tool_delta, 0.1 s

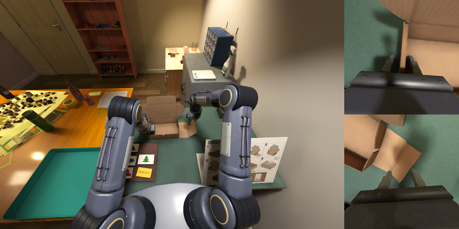R 150 674 534, 0 100 1, 75 -1 66, 55. L -180 759 519, -4 88 47, 100 0 8, 40. Base. Head -6 48. Camera 781, 0 74 67, 100 0 0

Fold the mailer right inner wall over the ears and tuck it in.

R483526503500499527500 L497500505500502500500 E501500
